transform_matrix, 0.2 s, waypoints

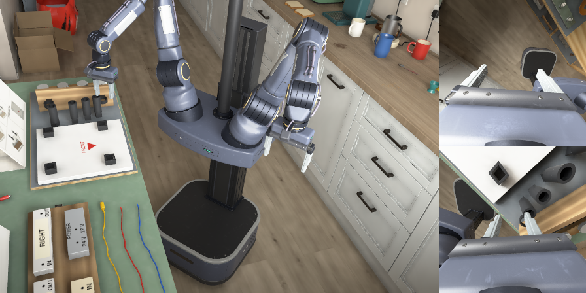R 261 -391 970, 0 0 -100, 27 -96 0, 50. L 355 416 1114, 0 0 -100, 0 -100 0, 110. Base. Camera 1268 657 1879, -69 -35 -63, -51 85 9
right matrix: 0.962 0.272 -0.002 0.261 0.272 -0.962 -0.001 -0.391 -0.002 0.000 -1.000 0.970; gripper: 0.050
left matrix: 1.000 0.000 -0.001 0.355 0.000 -1.000 0.000 0.416 -0.001 0.000 -1.000 1.114; gripper: 0.110
base: 0.000 0.000 0.000

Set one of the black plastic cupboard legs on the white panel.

right matrix: 0.935 0.355 0.006 0.267 0.355 -0.935 0.001 -0.418 0.006 0.001 -1.000 0.969
base: 0.000 0.000 0.001
